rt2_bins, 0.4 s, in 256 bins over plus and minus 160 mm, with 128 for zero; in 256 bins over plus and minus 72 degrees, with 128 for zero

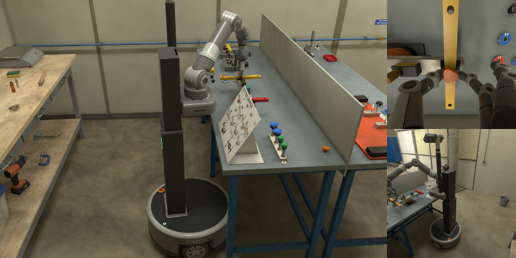R 462 499 158, 0 0 -100, 13 99 0, 28, tips 0 -28 175, 30 97 175, 0 24 177, -30 96 175. Base. Camera -216 -1758 1078, 12 85 -51, 99 -15 -1

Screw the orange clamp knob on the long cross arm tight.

0 129 127 128 128 128 47 233 128 128 128 128 128 128 128 128 128 128 127 128 128 128 128
